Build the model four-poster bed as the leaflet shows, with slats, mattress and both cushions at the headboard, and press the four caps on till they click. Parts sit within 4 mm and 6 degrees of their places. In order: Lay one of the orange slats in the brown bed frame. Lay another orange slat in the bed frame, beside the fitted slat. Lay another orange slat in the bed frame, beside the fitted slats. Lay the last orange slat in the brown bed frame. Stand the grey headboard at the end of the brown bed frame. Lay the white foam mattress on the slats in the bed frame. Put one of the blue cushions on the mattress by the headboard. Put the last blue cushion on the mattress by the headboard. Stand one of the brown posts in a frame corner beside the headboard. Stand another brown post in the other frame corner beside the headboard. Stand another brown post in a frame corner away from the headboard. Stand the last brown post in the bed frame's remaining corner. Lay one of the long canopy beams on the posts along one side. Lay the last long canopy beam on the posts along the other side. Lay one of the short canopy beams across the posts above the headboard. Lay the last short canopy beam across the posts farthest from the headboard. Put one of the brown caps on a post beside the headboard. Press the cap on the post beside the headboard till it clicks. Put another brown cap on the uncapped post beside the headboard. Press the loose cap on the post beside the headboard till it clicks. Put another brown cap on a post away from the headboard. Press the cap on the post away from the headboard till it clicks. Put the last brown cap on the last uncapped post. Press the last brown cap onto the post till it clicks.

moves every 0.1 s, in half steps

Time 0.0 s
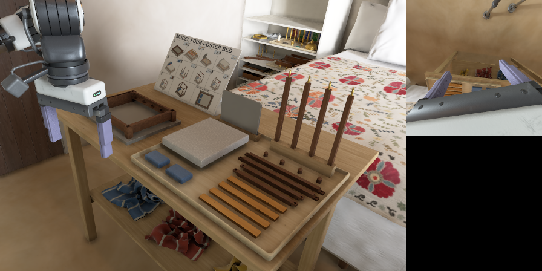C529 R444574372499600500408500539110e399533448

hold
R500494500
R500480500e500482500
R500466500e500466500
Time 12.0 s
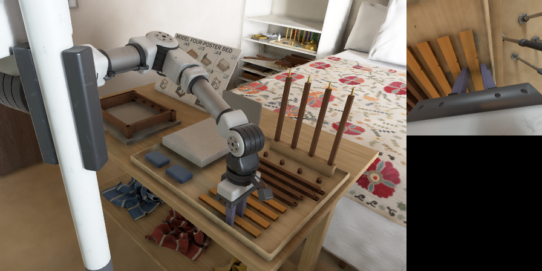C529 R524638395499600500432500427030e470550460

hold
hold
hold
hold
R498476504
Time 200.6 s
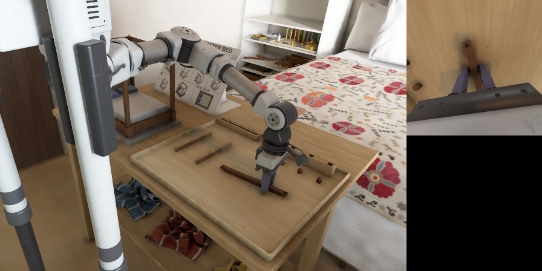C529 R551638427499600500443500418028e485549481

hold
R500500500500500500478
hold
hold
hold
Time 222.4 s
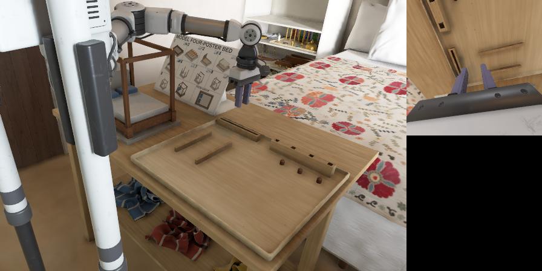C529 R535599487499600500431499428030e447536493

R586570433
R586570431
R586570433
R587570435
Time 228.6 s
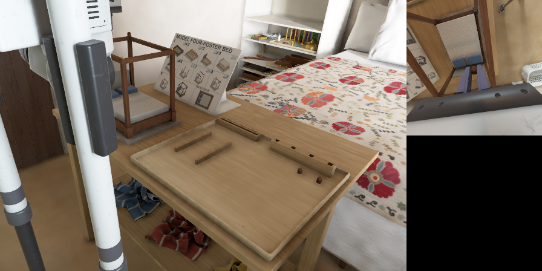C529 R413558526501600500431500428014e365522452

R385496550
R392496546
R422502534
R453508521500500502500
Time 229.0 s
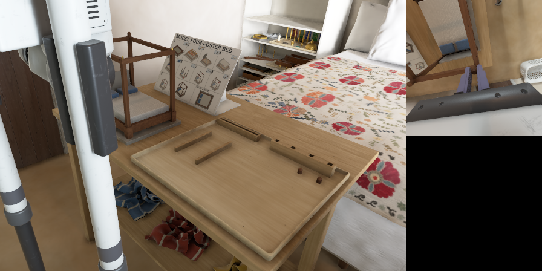C529 R391558535501600500431500428014e365523452

R481512511
R494512504
hold
R502502500
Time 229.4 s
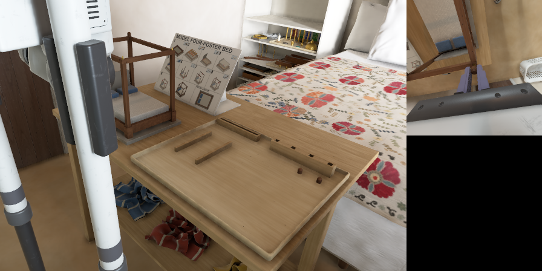C529 R388560536500600500431500428014e365524452

hold
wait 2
R500510500
R498518500
R498524500
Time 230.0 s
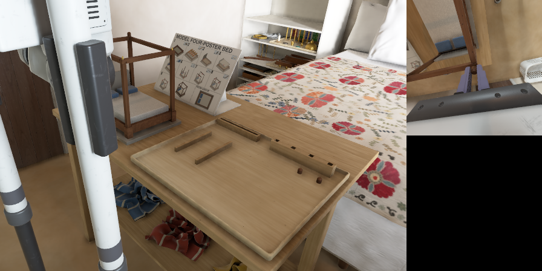C529 R388562536500600500431500428014e364525452

R500520500
R500512500
hold
hold
R500500500500500500510
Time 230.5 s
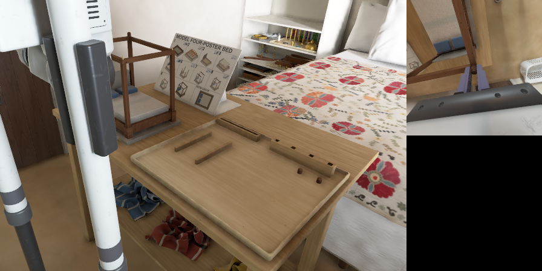C529 R388564536500600500431500428014e364527452

R500500500500500500508
hold
hold
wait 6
R500498500
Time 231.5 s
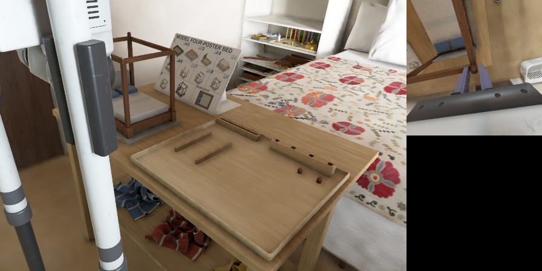C529 R388564536500600500431500428022e364527452

R500490500
R500478500
R500474500
R500478500
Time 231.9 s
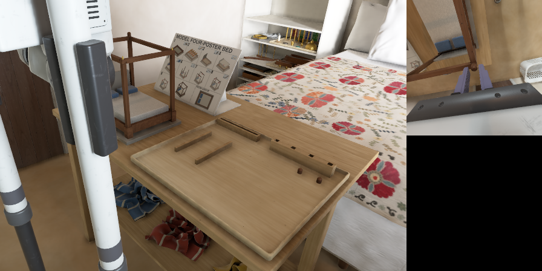C529 R388561536500600500431500428022e364525452

R500488500
hold
hold
R500500500500500500478
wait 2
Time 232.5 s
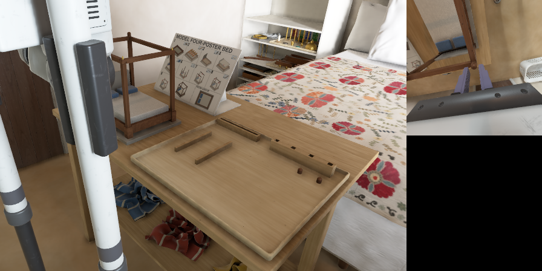C529 R388559536500600500431500428022e365524452

hold
hold
hold
R502504500
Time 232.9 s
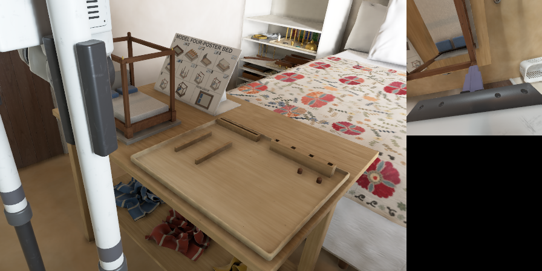C529 R388559536500600500431500428000e365524452

R502510500
R500514500
R498516500e498496494
R500516500e500488494
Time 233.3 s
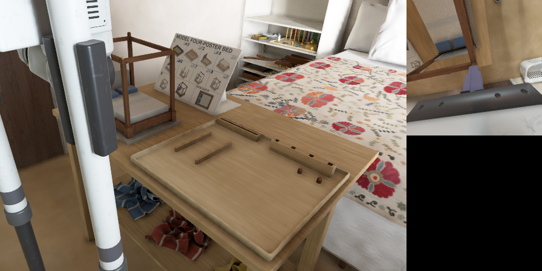C529 R388561536500600500431500428000e364524452

R500520500e500488494
R500522500e498496494
Re498502498
hold
R498520502
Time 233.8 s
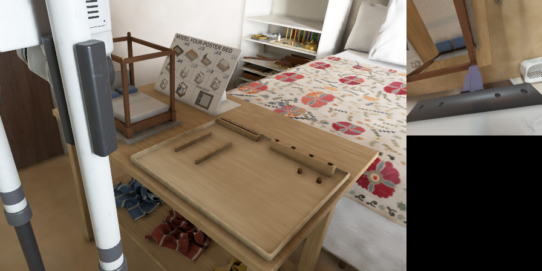C529 R389561536500600500431500428000e365522451

hold
hold
R500494500
R506470498
R531456486
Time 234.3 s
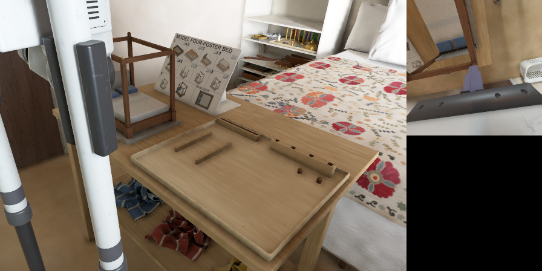C529 R389558536500600500431500428000e365521451

R562458470500500500530
R590480457
R610502452
R615512448
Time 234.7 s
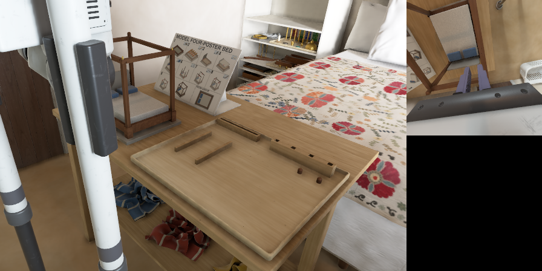C529 R409555527500600500431500428024e366517450

R619512445
R619512445e517482511
R619512445
R619512445
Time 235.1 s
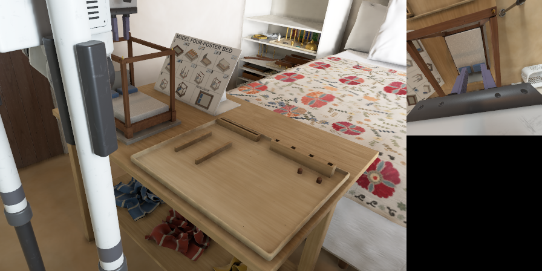C529 R433557516499600500431499428030e369513452

R619512445500500498500
R617512447e537506548
R617514447e543514558
R615522448
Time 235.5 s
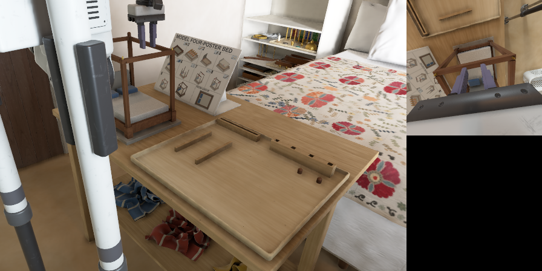C529 R457560505500600500431500428030e377513461

R613530448e559500555
R609542450e562526565
R608552452e568532566
R606558454e575520558
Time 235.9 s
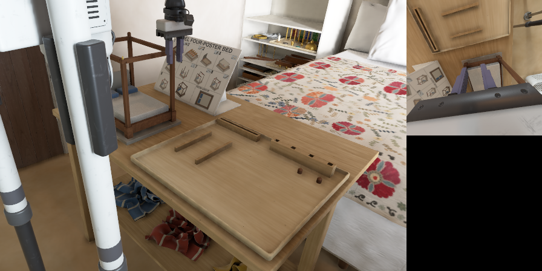C529 R480569495499600500431499428030e390517474

R604558452e583508549
R604560452e589510547
R604560452e597512545
R604560452e602512538
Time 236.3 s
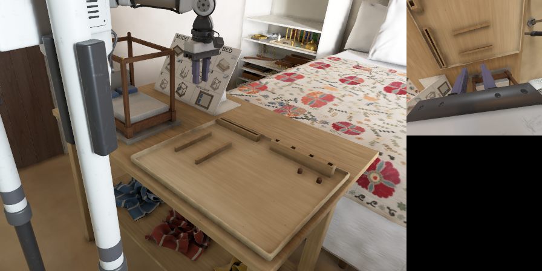C529 R502581485499600500431499428030e409518484

R604560452e606520534
R604560454
R606560454
R606560454
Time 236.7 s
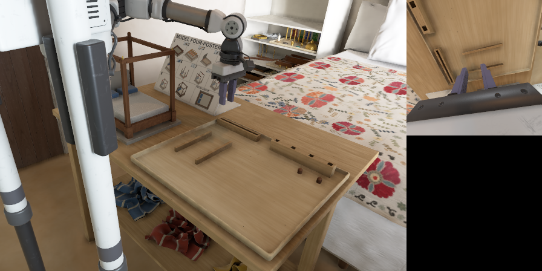C529 R521593476499600500431499428030e432523491

R606560454
R604560454
R604560454
R606560454
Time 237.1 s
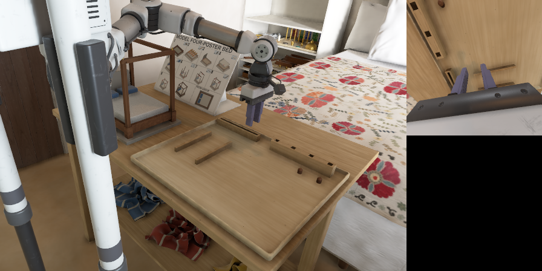C529 R542605466499600500431499428030e457530490

R606560452
R606558454
R606558454
R602558456
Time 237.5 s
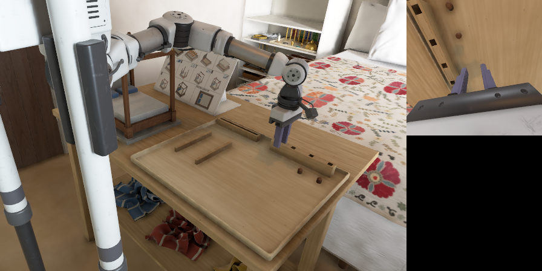C529 R564618456498600500431499428030e480539483

R596554459
R574542470
R549528481
R528514492
